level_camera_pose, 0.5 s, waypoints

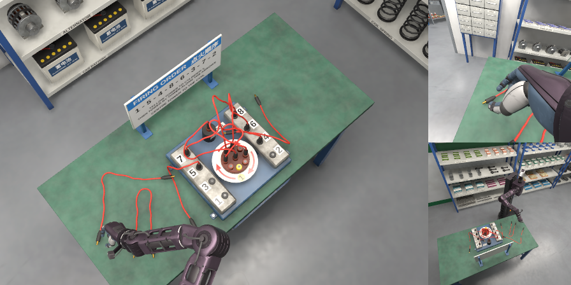R -358 1592 281, -46 85 -24, -47 0 88, 15, tips 13 20 104, 13 59 105, 6 36 63, -8 34 55, -18 33 50. Base. Camera 1744, 1 93 38, 100 -1 0
R411898320454585476453500588015t500500500i500500500m500500500r500500500l500500500 B500500500

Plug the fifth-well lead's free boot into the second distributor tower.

R440902332475597500503500600015t500499500
